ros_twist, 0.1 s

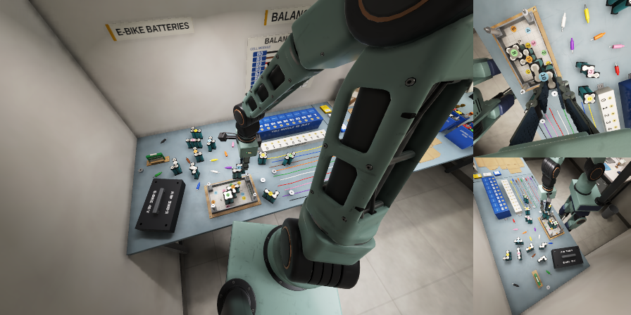R 349 148 175, 2 1 -100, 96 26 2, 19. Base. Camera -10 142 753, 56 6 -83, 10 -99 0

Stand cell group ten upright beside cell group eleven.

twist: {linear: {x: -0.166, y: -0.022, z: -0.020}, angular: {x: -0.01, y: 0.07, z: 0.35}}
gripper: {position: 0.009}
cmd_vel: {linear: {x: 0.000, y: 0.000}, angular: {z: 0.00}}
